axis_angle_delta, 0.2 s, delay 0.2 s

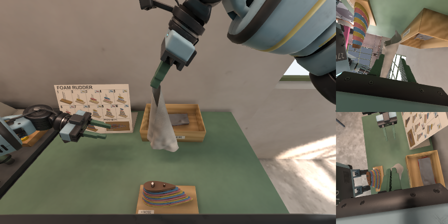R 430 32 442, -1 50 -87, 100 3 0, 2. L 435 251 225, 1 -92 -38, 100 1 0, 40. Base. Head 0 43. Camera 159 0 588, 73 0 -68, 0 -100 0

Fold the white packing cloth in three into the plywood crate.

right position: 0.0 0.0 2.4; gripper: 0.5
left position: -0.5 -3.4 -0.5; rotation: -0.90 0.11 -0.43 13.8
head: 0.0 -0.1
